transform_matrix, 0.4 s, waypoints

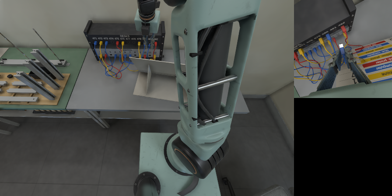R 556 139 979, 29 -6 -96, -20 -98 0, 13. Base. Camera -14 137 1406, 49 1 -87, 3 -100 0
matrix: 0.937 -0.199 0.286 0.556 -0.190 -0.980 -0.058 0.139 0.292 0.000 -0.956 0.979; gripper: 0.013
base: 0.000 0.000 0.000

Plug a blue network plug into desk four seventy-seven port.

matrix: 0.925 -0.030 0.379 0.576 -0.029 -1.000 -0.009 0.245 0.379 -0.003 -0.925 0.960; gripper: 0.000
